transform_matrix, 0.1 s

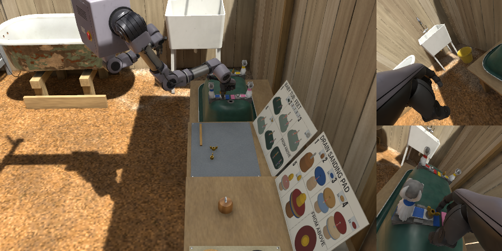R 593 -176 62, 1 0 -100, 84 55 1, 30, tips 15 15 124, 23 78 125, 5 43 74, -11 40 66, -27 38 59. L 439 324 168, 0 0 -100, -62 -79 0, 30, tips 15 -15 125, 23 -77 126, 5 -43 74, -11 -40 66, -27 -38 59. Base. Camera -488 -1484 1111, 42 68 -60, 84 -55 -3
right matrix: -0.547 0.837 0.014 0.593 0.837 0.547 0.004 -0.176 -0.005 0.014 -1.000 0.062; gripper: 0.030; thumb: 0.015 0.015 0.124; index: 0.023 0.078 0.125; middle: 0.005 0.043 0.074; ring: -0.011 0.040 0.066; little: -0.027 0.038 0.059
left matrix: 0.787 -0.617 0.002 0.439 -0.617 -0.787 0.004 0.324 -0.001 -0.005 -1.000 0.168; gripper: 0.030; thumb: 0.015 -0.015 0.125; index: 0.023 -0.077 0.126; middle: 0.005 -0.043 0.074; ring: -0.011 -0.040 0.066; little: -0.027 -0.038 0.059
base: 0.000 0.000 0.000

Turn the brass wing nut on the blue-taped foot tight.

right matrix: -0.547 0.837 0.014 0.583 0.837 0.547 0.004 -0.190 -0.005 0.014 -1.000 0.062; ring: -0.012 0.041 0.065; little: -0.027 0.038 0.060
left matrix: 0.787 -0.617 0.002 0.439 -0.617 -0.787 0.004 0.323 -0.001 -0.004 -1.000 0.168; ring: -0.012 -0.040 0.065
